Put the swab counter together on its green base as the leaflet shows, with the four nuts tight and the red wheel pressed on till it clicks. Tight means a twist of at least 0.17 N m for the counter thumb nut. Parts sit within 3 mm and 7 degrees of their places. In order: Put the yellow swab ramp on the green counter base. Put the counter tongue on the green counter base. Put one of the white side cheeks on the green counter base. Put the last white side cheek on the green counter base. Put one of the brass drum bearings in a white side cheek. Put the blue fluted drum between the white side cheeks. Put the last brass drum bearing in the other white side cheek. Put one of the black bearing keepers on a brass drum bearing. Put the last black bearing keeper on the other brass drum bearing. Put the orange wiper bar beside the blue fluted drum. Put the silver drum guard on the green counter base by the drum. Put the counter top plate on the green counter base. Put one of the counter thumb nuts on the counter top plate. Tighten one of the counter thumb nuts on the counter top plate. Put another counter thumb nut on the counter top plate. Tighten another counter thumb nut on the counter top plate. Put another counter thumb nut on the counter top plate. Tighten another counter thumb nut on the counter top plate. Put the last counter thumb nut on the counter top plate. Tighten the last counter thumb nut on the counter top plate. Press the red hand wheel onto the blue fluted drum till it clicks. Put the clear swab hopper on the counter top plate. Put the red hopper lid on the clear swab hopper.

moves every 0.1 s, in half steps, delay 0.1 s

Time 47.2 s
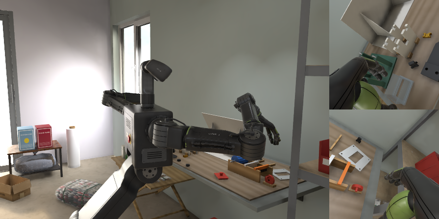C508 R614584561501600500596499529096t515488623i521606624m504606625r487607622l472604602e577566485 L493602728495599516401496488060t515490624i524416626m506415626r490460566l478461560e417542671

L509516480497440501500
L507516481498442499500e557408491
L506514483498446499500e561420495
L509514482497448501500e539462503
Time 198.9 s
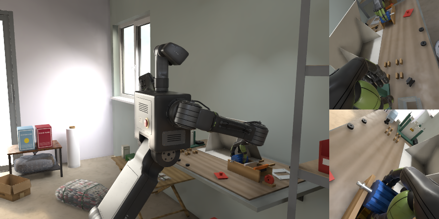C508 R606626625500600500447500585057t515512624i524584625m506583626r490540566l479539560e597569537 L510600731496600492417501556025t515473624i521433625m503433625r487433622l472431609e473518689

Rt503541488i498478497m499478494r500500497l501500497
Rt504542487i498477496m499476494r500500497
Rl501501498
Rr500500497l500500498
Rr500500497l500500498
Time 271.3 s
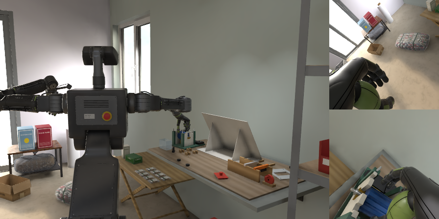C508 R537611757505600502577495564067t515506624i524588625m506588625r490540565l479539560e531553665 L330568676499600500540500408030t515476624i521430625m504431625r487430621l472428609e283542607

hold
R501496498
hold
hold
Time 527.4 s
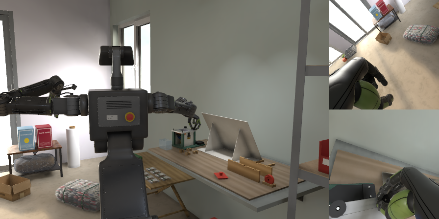C508 R556607758500600501600500505006t516537622i523551624m498565625r490543556l478542551e538562679 L342568651499600500557501418009t515471624i515436625m507456574r490460566l478461560e309542573

R500498489498512499500t496521491i499497499m507476488
R500498489498510499500
R500498489500508500500
R501500492500510500500t495521491m504477488
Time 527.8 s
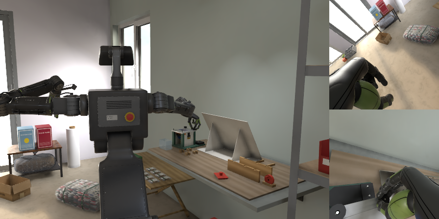C508 R556607758500600501600500498007t516537623i523552624m501566626r490543556l478542551e536562680 L342568651499600500557501418009t515471624i515436625m507456574r490460566l478461560e309542573

R501500492499516502500
R501500492499520502500
R500498489497514501500t496521491i499498499m505473485
R498498489498506499500
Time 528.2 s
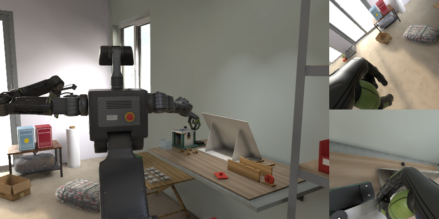C508 R557607758500600501599500487007t514536623i523550623m500566626r490543556l478542551e532561683 L342568651499600500557501418009t515471624i515436625m507456574r490460566l478461560e309542573

Ri500499499m504475487
Rt496521491m502475488
R498496495500500500500
Ri499501500
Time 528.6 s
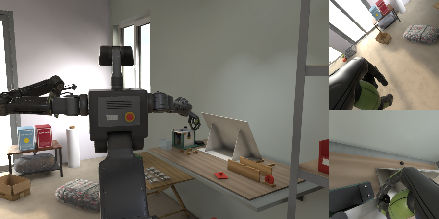C508 R557607758501600501599500486007t513536623i523550623m513567626r490543556l478542551e531561683 L342568651499600500557501417009t515471624i515436625m507456574r490460566l478461560e309542573

Rt498522491
R498496493
Rt500521491m493475487
Rt501522491i500498500m492474487
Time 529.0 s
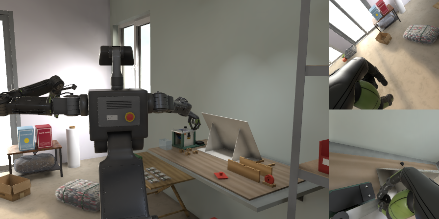C508 R557607759501600501599499487007t512537623i522551623m512566626r490543556l478542551e531561684 L342568651499600500557501418009t515471624i515436625m507456574r490460566l478461560e309542573

Rt502521492i499491496m495475488
Rm502473486
R499496497500500500500t501523491i499494497
Rt501523490i500500501m501472485
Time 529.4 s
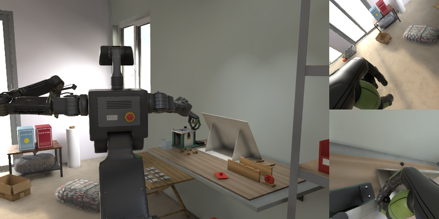C508 R557607758501600501599499487005t513536623i522544620m506567626r490543556l478542551e531561684 L342568651499600500557501418009t515471624i515436625m507456574r490460566l478461560e309542573

Ri499499500m497475488
R497496497
hold
R499498497t502523490m494475487
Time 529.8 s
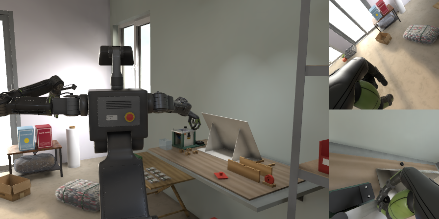C508 R557607758501600501599499487004t513536623i521544621m512565625r490543556l478542551e530561684 L342568651499600500557501417009t515471624i515436625m507456574r490460566l478461560e309542574

Rt504523491i500497499m493475488
hold
hold
Rt505522491m497474487
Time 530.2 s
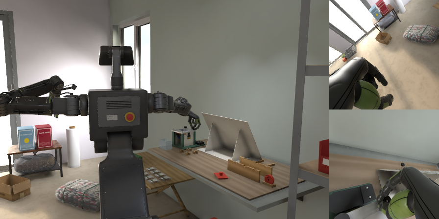C508 R557607759501600502599499487001t514538623i522544621m507564625r490543556l478542551e530560684 L342568651499600500557501418009t515471624i515436625m507456574r490460566l478461560e309542574

hold
Rt503519491i499496498
R491496488t503521489i499497498m500482491
Rt501510495i500499499m500491496
